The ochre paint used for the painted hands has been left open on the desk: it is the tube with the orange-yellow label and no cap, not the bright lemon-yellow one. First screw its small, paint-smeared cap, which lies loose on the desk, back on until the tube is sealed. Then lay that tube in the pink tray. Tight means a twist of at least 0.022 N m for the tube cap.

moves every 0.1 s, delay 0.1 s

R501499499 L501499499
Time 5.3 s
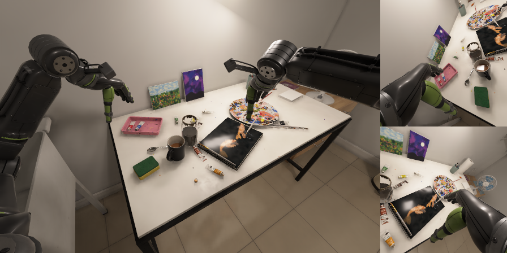C541 R550579366500600499528501596096t515488623i521606624m504606625r487607622l472604602e591529282 L438574357500600500473500404096t515512623i521394624m504394625r487393622l472396602e387574296

hold
Ri501500500r500489501l500498501
Ri502500500m501500500r500458494l502476507
Rm502500500r502436467l506446496
Rm502500500r503448447l507438468
Ri501500500r502475456l504461454
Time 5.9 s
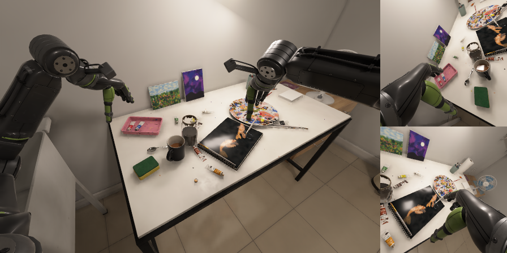C541 R550579366500600499528501596096t515488623i523605624m505606625r488564615l474579609e591529282 L438574357500600500473500404096t515512623i521394624m504394625r487393622l472396602e387574296

Rl502488462
hold
Rr500501495l501500494
Rl500500498
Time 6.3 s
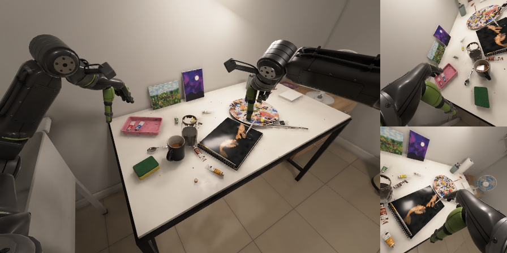C541 R550579366500600499528501596096t515488623i524605624m506606625r490539571l479539562e591529282 L438574357500600500473500404096t515512623i521394624m504394625r487393622l472396602e387574296

Li501500500r500511501l500502501
Li502500500m501500500r500542494l502524507
Lm502500500r502564467l506554496
Li502500500r503552448l507562468
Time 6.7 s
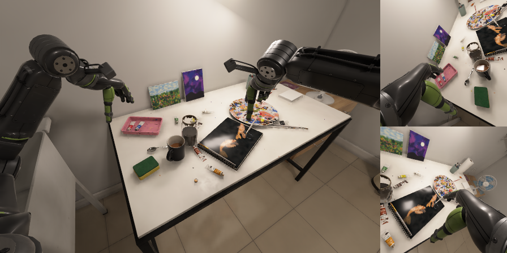C541 R550579366500600499528501596096t515488623i524605624m506606625r490540567l478539560e591529282 L438575357500600500473500404096t515512623i522395624m504394625r487408622l472401605e387574296

Lr502524454l504539454
Lr501504475l502512462
hold
Rt500501500i500499500m500499500 Lt500499500i500501500m500501500r500500496l501500495
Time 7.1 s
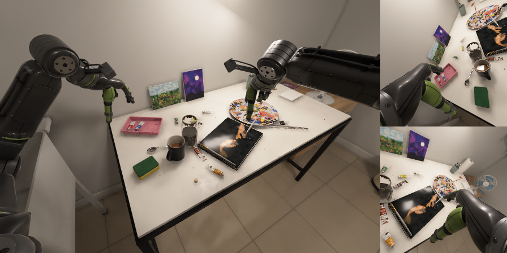C541 R550579366500600499528501596096t515488623i524605624m506606625r490540567l478539560e591529282 L438575357500600500473500404096t515512623i524395624m506394625r490460570l478461565e387574296

R496503495500499500500t500512501i500485501m500488500 L502501498500501500500t500488501i500515501m500512500r500500498l500500498
R490510491500497500500i500485501 L503505497500502500500
R484518486500495500500t500514501i500487500m500488500 L505509497500504500500t500485501i500513500m500512500l500500499
R479524483500494500500t500511500i500489500m500488500 L506511497501505500500t500487500i500511500m500512500
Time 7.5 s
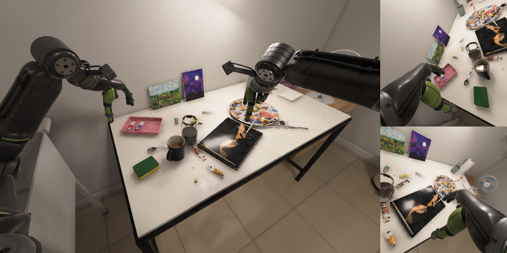C541 R548581365500600499526501597083t515497624i524593626m506597625r490540567l478539560e591530282 L439576357500600500471500404083t515503624i524407626m506403625r490460566l478461560e387575295

R474528480501493501500t500512500i500488500m500488500 L508513496501505500500t500486500i500512500m500512500
R472529479501493501500t500513500i500488500m500488500 L508515496500506500500t500487500i500512500m500512500
R472530478500492500500t500512500i500488500m500488500e496508505 L509518496500507500500t500488500i500510500m500512500
R472530478500492500500t500510500i500489500m500488500 L510520496500507500500t500497500i500505500m500506500
